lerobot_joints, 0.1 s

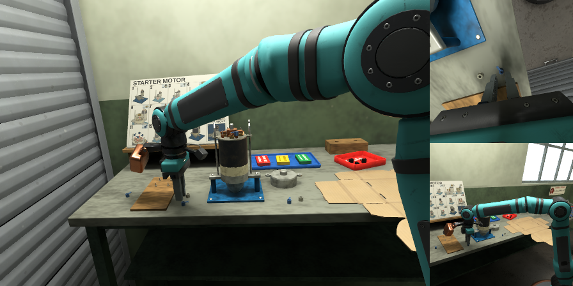R joints -17 13 95 0 72 -40, 745 209 36, 0 0 -100, -84 54 0, 18. Camera 61 352 385, 90 -35 -28, -38 -92 -8
{"j1.pos": -17.0, "j2.pos": 12.9, "j3.pos": 95.0, "j4.pos": -0.2, "j5.pos": 72.0, "j6.pos": -40.0, "grip.pos": 16}

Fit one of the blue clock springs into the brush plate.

{"j1.pos": -17.0, "j2.pos": 13.0, "j3.pos": 95.5, "j4.pos": -0.3, "j5.pos": 71.5, "j6.pos": -41.5, "grip.pos": 16}
